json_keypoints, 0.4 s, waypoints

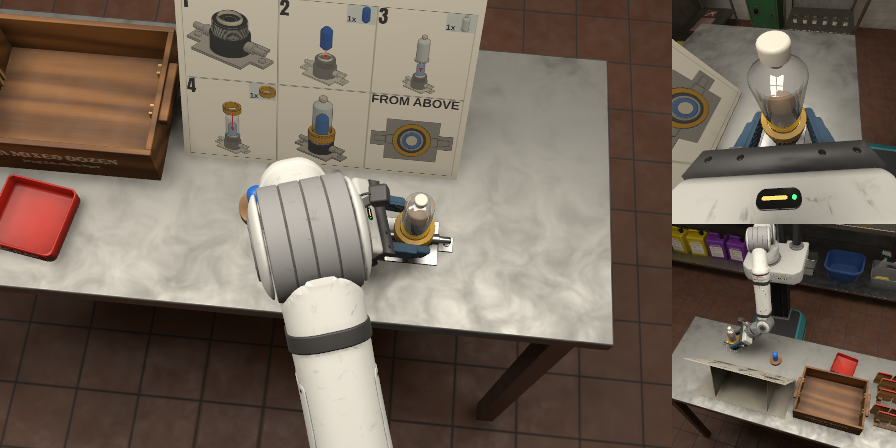R 592 -51 50, 14 -78 -62, -98 -20 2, 58. Camera 139 58 1192, 37 0 -93, 2 -100 0
{"arm": {"points": [574.9, 41.9, 123.3, 630.3, -43.6, 48.8, 553.6, -58.8, 50.3]}}

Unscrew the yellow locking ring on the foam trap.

{"arm": {"points": [526.8, 12.0, 125.8, 617.5, -29.4, 51.0, 570.4, -78.4, 51.8]}}
